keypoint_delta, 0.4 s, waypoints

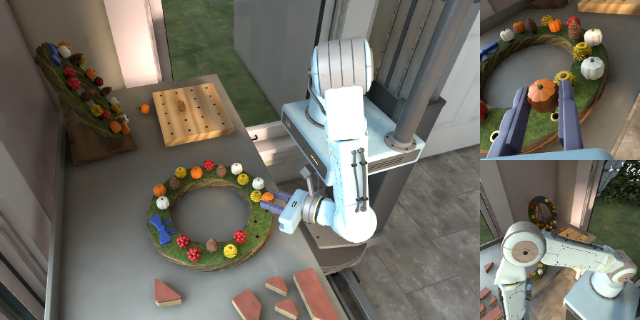R 81 650 554, -85 17 50, 51 0 86, 29. Base. Camera 724, 0 69 72, 100 0 0

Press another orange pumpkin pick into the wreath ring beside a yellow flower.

R501510499515501526485501475 B500500500
